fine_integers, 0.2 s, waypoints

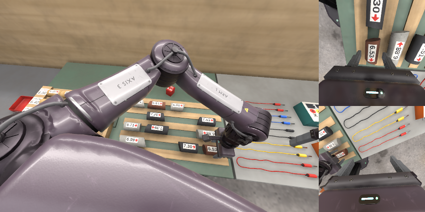R 408 -370 256, 0 0 -100, -1 -100 0, 110. L 362 -143 56, 0 0 -100, 95 32 0, 63. Base. Head 26 57. Camera 118 27 651, 49 24 -84, 43 -90 0
40840,-36999,25646,-31403,123,-11,11000,36223,-14303,5633,18284,25545,-27,6294,0,0,0,4499,9938

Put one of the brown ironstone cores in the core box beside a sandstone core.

40845,-36979,25649,-31410,120,-10,11000,36232,-14335,3782,18274,25542,-37,6294,-1,-5,3,4494,9938
